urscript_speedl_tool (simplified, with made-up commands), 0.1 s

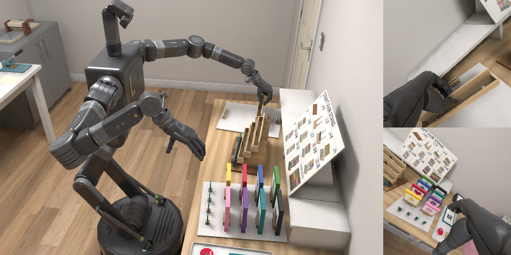R -31 766 956, 0 100 0, 99 0 -16, 96, tips 15 -12 123, 21 106 124, 4 106 125, -13 107 122, -28 104 102. L 387 1007 1688, 0 100 0, -96 0 29, 0, tips 15 -38 124, 24 -53 125, 7 -52 126, -10 -42 57, -22 -41 52. Base. Camera 1128, -1 57 82, 100 1 0

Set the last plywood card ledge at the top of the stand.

right: speedl(in_tool([0.000, 0.000, 0.000, 0.00, 0.00, 0.00]), a=5)
right: rq_move(0)
right: set_thumb([0.000, 0.000, 0.000])
right: set_index([0.000, 0.000, 0.000])
right: set_middle([0.000, 0.000, 0.000])
right: set_ring([0.000, 0.000, 0.000])
right: set_little([0.000, 0.000, 0.000])
left: speedl(in_tool([0.017, -0.002, -0.232, 0.00, 0.00, 0.00]), a=5)
left: rq_move(255)
left: set_thumb([0.000, 0.000, 0.000])
left: set_index([0.000, 0.000, 0.000])
left: set_middle([0.000, 0.000, 0.000])
left: set_ring([0.001, -0.009, -0.003])
left: set_little([0.000, 0.000, 0.000])
set_base([0.000, 0.000, 0.00])
